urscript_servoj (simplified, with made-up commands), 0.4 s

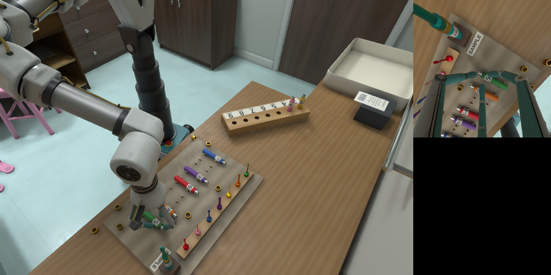R joints 88 79 -113 93 87 -64 -153, 466 -590 52, 1 0 -100, -98 20 -1, 31, tips 0 -22 199, 19 11 200, -19 11 200. Torso joints 393. Base. Camera 724 -790 724, -31 60 -74, 89 45 -1
servoj([1.5389, 1.3748, -1.9773, 1.6285, 1.5254, -1.1090, -2.6681])
rq_move(209)
set_thumb([0.000, -0.022, 0.199])
set_index([0.019, 0.011, 0.200])
set_middle([-0.019, 0.011, 0.200])
set_torso([0.393])
set_base([0.000, 0.000, 0.0000])

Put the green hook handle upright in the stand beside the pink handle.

servoj([1.4979, 1.3561, -1.9876, 1.6062, 1.5227, -1.0582, -2.6677])
set_index([0.020, 0.011, 0.200])
set_middle([-0.018, 0.011, 0.200])
set_base([0.000, 0.000, 0.0001])
